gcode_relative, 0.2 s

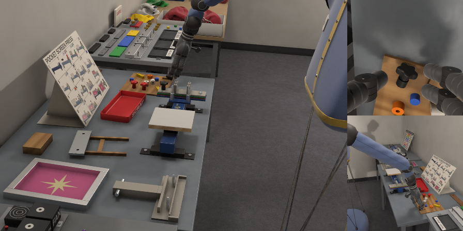R 668 -767 56, 30 -6 -95, -12 99 -10, 46, tips 0 -35 176, 15 34 178, -15 34 178. Base. Camera 476 1348 801, 8 -90 -42, -99 -11 5

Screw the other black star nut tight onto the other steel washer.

G91 G1 X-0.5 Y-0.7 Z-9.0 A0.0 B0.0 C0.0 S46.2
